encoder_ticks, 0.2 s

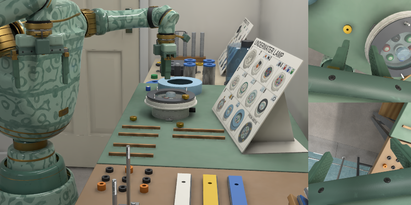R joints 125 83 -84 127 -127 143 -147, 358 -371 1038, -1 0 -100, 67 75 -1, 110. L joints 105 56 -86 119 133 -116 -40, 451 241 938, 0 0 -100, 62 -79 0, 38. Torso joints 233. Base. Camera 1089 -1316 1319, -39 88 -28, 91 40 0
3467,2995,1089,3494,606,3679,373,110,3243,2688,1072,3405,3560,728,1592,38,233,0,0,2048

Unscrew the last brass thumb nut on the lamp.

3470,2995,1091,3493,606,3683,370,110,3211,2583,1113,3306,3565,685,1286,38,232,0,0,2048
